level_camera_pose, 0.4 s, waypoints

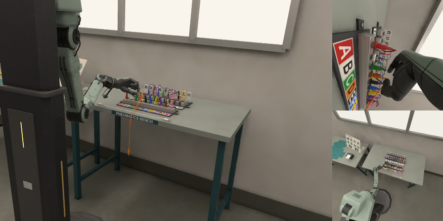R -154 441 1726, 91 37 -17, 25 -19 95, 12, tips 22 34 129, 23 78 131, 8 52 89, -13 48 79. Base. Camera 1400, 2 31 95, 100 -7 0
R461610681591537483525481595012t500500500i500500500m500500500r500500500 B500500500

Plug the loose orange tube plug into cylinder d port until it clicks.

R454604683591537483526481595011i499500500 B501500500
